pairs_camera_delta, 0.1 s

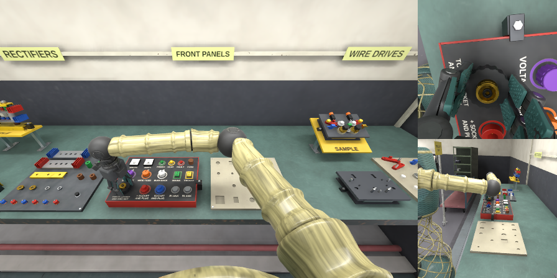R -391 216 739, 0 79 61, 38 -57 73, 53. Base. Head -12 38. Camera 1498, 0 -79 -61

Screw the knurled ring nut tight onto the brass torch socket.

position x=+0 y=+1 z=-1 rotation rx=+0.1 ry=+20.1 rz=+15.7 grip=-10 | base forward=+0 left=+0 turn_left=+0.0 | head pan=+0.1 tilt=+0.0
